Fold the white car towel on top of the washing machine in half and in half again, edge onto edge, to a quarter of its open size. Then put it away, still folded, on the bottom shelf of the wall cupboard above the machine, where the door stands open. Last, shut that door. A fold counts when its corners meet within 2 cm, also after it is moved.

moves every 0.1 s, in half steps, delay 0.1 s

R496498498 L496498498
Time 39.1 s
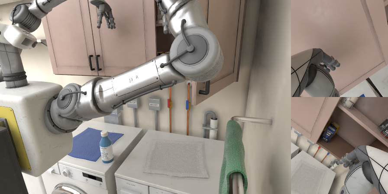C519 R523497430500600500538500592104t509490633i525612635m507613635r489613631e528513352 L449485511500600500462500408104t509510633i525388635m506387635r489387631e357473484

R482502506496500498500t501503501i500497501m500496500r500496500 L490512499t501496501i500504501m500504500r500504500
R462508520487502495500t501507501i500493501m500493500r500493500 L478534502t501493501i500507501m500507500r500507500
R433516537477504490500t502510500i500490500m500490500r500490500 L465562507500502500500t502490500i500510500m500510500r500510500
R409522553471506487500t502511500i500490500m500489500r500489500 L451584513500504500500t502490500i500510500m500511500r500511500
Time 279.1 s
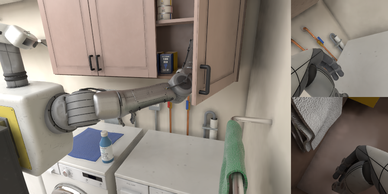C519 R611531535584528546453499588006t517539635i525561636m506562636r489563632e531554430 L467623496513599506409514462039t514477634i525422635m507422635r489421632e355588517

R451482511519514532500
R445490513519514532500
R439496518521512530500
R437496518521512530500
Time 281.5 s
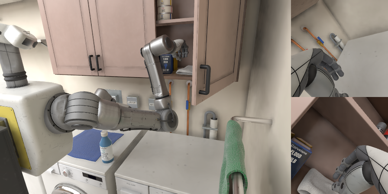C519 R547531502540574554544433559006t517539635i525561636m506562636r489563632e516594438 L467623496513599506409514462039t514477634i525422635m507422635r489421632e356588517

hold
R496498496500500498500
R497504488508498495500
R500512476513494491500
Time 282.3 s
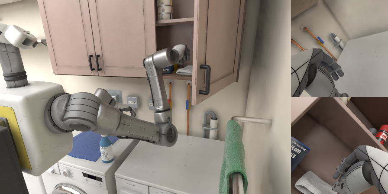C519 R549536495544560567533420550006t517539635i525561636m506562636r489563632e514607429 L467623496513599506409514462039t514477634i525422635m507422635r489421632e356588517

R507536447532488481500
R507538449532490481500
R513542449532490479500
R517548450532492479500
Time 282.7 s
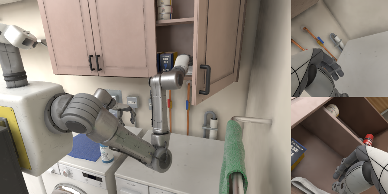C519 R551542485544537582518407532006t517539635i525561636m506562636r489563632e506626413 L467623496513599506409514462039t514477634i525422635m507422635r489421632e356588517

R521558452534496481500
R526564453534502481500
R530570455534504481500
R532574455534504481500
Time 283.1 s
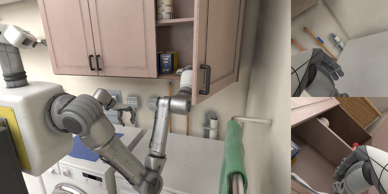C519 R556553475547510588504401510006t517540635i525561636m506562636r489563632e494639394 L467623496513599506409514462039t514477634i525422635m507422635r489421632e356588517

R534576455534504481500
R536574452534506481500
R538574454534506483500
R538570456534504483500
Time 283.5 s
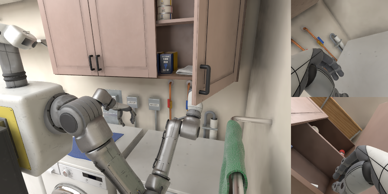C519 R564568466549483585490401486006t517540635i525561636m506562636r489563632e492641368 L467623496513599506409514462039t514477634i525422635m507422635r489421632e356588517

R540558456534504481500
R543544450532504479500
R554528438532502479500
R567512427532500479500
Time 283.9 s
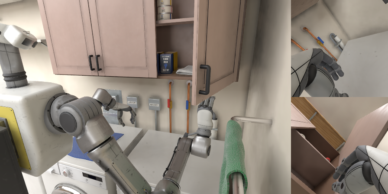C519 R573579455548457577477410464006t517540635i525561636m506562636r489563632e499635360 L467623496513599506409514462039t514477634i525422635m507422635r489421632e355588517

R569494425534500479500
R560476430534502479500
R536448440532502479500
R511422451532500479500
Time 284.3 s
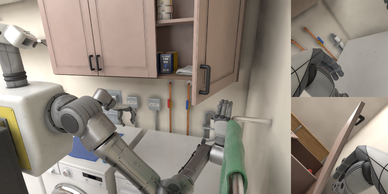C519 R587578439541434564464425445006t517540635i525561636m506562636r489563632e509629366 L467623496513599506409514462039t514477634i525422635m507422635r489421632e355588517

R492402459532500479500
R479396466528500481500
R468406479523498486500e515486515
R457428494513498493500
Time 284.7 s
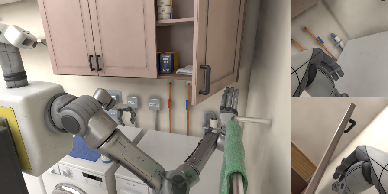C519 R585558430530418549455443431006t517540635i525561636m506562636r489563632e514624372 L467623496513599506409514462039t514477634i525422635m507422635r489421632e355588517

R445456517502498500500
R435478534490496505500
R432490545485496508500
R429492551483496508500i501501500
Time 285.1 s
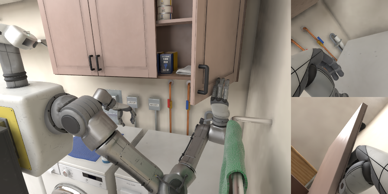C519 R575551434530419550457442431006t517540635i524561635m506562636r489563632e512626370 L467623496512599506409514462039t514477634i525422635m507422635r489421632e355588517

R431494551483494510500
R437494550481492510500e474518484
R441494550477492512500e478514484
R443494552477492512500e479512488
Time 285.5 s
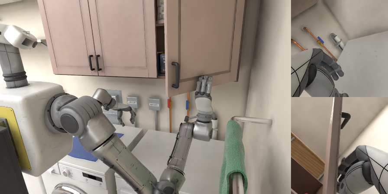C519 R562550446534428561465431437006t517539635i525562635m506562636r489563632e506632367 L467623496513599505409514462039t514477634i525422635m507422635r489421632e355588517

R443494556477492510500e480514500
R445494560479492510500e483514510
R451494559479492508500e487512515
R459492556479492508500e490510519
